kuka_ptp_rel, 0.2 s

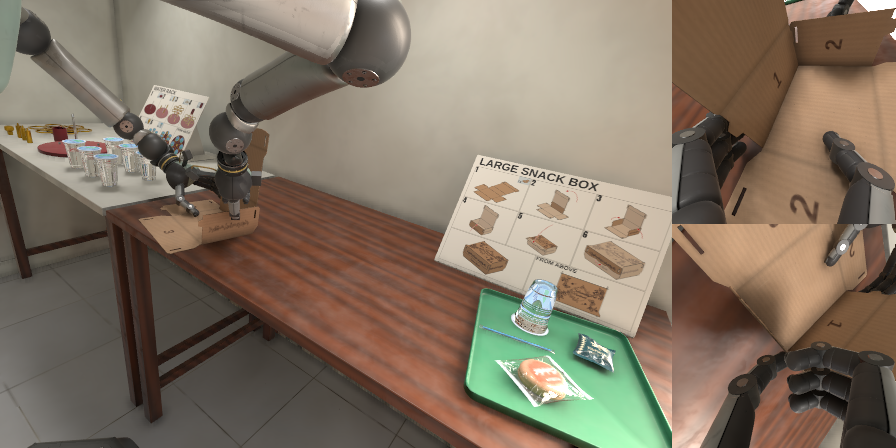R joints 78 39 -108 116 -41 -32 105, 496 -53 80, 36 34 -87, 60 63 49, 0, tips 0 -1 146, 23 11 108, 0 11 108, -23 11 108. L joints 70 47 -119 81 3 30 131, 563 139 31, 20 -83 -52, -96 -7 -26, 90, tips 0 55 145, 23 -54 147, 0 -52 147, -23 -52 147. Torso joints 798. Base. Camera -26 -660 400, 78 49 -38, 57 -81 13

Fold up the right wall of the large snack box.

R: PTP_REL {A1 0.01, A2 -0.20, A3 0.06, A4 -0.09, A5 -0.12, A6 -0.02, A7 0.15}
R: SET_thumb({thumb_x 0.0, thumb_y 1.0, thumb_z -0.5})
L: PTP_REL {A1 -0.34, A2 0.76, A3 -0.63, A4 1.16, A5 2.72, A6 -1.16, A7 -1.95}
L: GRIP(96.2)
